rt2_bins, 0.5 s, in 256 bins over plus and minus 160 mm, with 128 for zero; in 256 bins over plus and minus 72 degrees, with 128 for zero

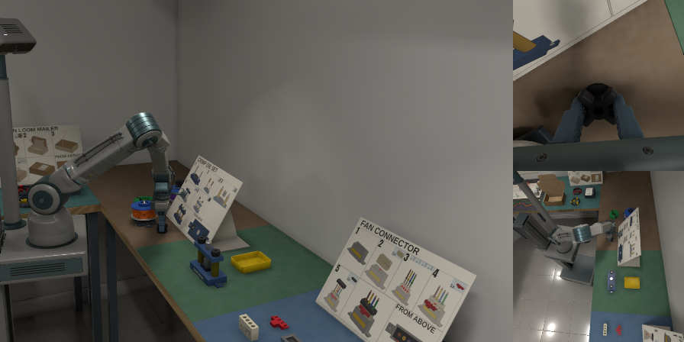R 462 185 872, 0 -1 -100, -25 -97 1, 33. Camera 164 -1706 1670, 33 90 -28, 94 -33 5

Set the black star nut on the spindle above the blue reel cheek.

0 120 140 183 128 128 128 206
